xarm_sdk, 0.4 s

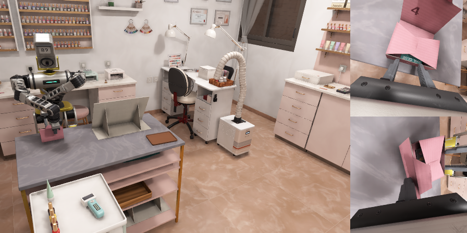R 504 -43 76, -38 -2 -92, -92 -5 38, 0. L 331 -60 46, 59 -5 -81, 11 -99 13, 49. Base. Camera 2180 -104 898, -78 47 -41, 49 87 6
right.set_servo_cartesian([503.6, -42.8, 76.3, 157.5, -0.2, -86.8])
right.set_gripper_position(0)
left.set_servo_cartesian([330.9, -60.4, 46.4, 170.7, -35.1, 11.5])
left.set_gripper_position(377)
base.move(0.0, 0.0, 0.0)

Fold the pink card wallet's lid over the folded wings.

right.set_servo_cartesian([492.0, -31.3, 57.4, 155.6, 0.1, -86.8])
left.set_servo_cartesian([331.3, -59.6, 43.7, 171.3, -34.8, 11.1])
left.set_gripper_position(376)
